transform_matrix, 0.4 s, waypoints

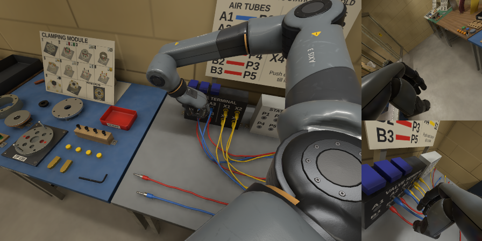R 460 -349 145, 9 -7 -99, -65 -76 -1, 22, tips 17 28 123, 25 66 125, 6 66 124, -13 40 67. L 246 524 510, 0 1 -100, -68 -73 -1, 22, tips 16 -28 124, 25 -66 124, 6 -66 124, -13 -40 66. Base. Head -35 48. Camera 114 -45 609, 55 -38 -74, -57 -82 0
right matrix: 0.751 -0.655 0.087 0.460 -0.651 -0.756 -0.066 -0.349 0.109 -0.007 -0.994 0.145; gripper: 0.022; thumb: 0.017 0.028 0.123; index: 0.025 0.066 0.125; middle: 0.006 0.066 0.124; ring: -0.013 0.040 0.067
left matrix: 0.730 -0.684 0.004 0.246 -0.684 -0.729 0.013 0.524 -0.006 -0.012 -1.000 0.510; gripper: 0.022; thumb: 0.016 -0.028 0.124; index: 0.025 -0.066 0.124; middle: 0.006 -0.066 0.124; ring: -0.013 -0.040 0.066
base: 0.000 0.000 0.000
head: -0.610 0.839

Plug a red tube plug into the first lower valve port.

right matrix: 0.961 -0.257 0.099 0.429 -0.256 -0.966 -0.028 -0.249 0.103 0.001 -0.995 0.142; thumb: 0.017 0.027 0.123; ring: -0.013 0.041 0.066
left matrix: 0.729 -0.684 0.004 0.246 -0.684 -0.729 0.013 0.524 -0.006 -0.012 -1.000 0.510; middle: 0.006 -0.066 0.125
